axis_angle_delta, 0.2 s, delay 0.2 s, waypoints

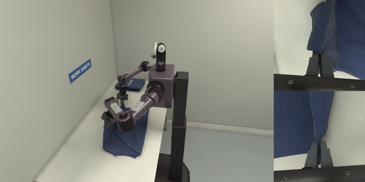R 471 -248 874, 12 -1 -99, 99 8 12, 5. L 463 215 958, 41 -10 -90, -90 13 -42, 4. Base. Camera -84 1341 1909, 21 -86 -47, -97 -22 -4

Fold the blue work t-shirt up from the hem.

right position: -1.7 -0.1 0.7; rotation: 0.15 -0.89 0.43 1.2; gripper: 0.5
left position: -3.7 -0.1 1.9; rotation: 0.03 0.03 -1.00 13.1; gripper: 0.4
base: 0.0 0.0 0.0
